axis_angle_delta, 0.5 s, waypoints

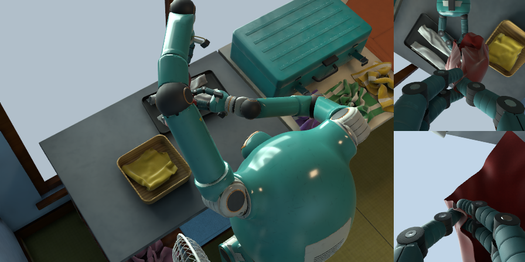R 495 54 1005, 81 55 -20, -56 83 1, 0, tips 0 -6 147, 12 5 148, -12 5 148. L 485 88 1236, 4 -5 -100, -56 83 -6, 0, tips 0 5 144, 12 -4 148, -12 0 145. Base. Camera -393 620 2466, 43 -29 -85, -53 -85 2

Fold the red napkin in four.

right thumb: 0.0 2.9 -1.8; index: 0.0 -2.2 -1.2; middle: 0.0 -2.4 -1.3
left position: 0.0 0.0 0.0; rotation: -0.01 0.10 1.00 0.1; thumb: 0.0 -2.4 -1.5; index: 0.0 2.4 -1.4; middle: 0.0 1.6 -0.9
base: 0.0 0.0 0.0
